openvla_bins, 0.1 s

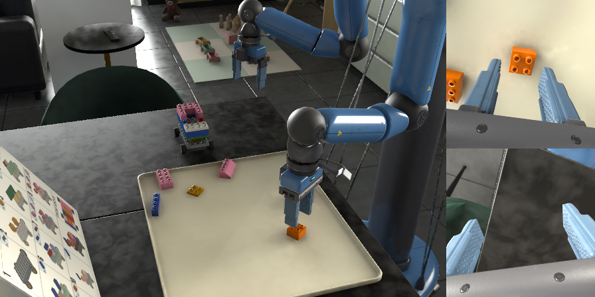R 82 -223 1668, 0 84 54, 70 38 -60, 94. L 166 145 1136, 1 85 53, -64 41 -65, 46. Base. Camera 1542, -1 -85 -53

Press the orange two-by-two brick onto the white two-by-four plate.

128 128 128 128 128 128 255 128 135 132 128 128 128 124 128 128 128
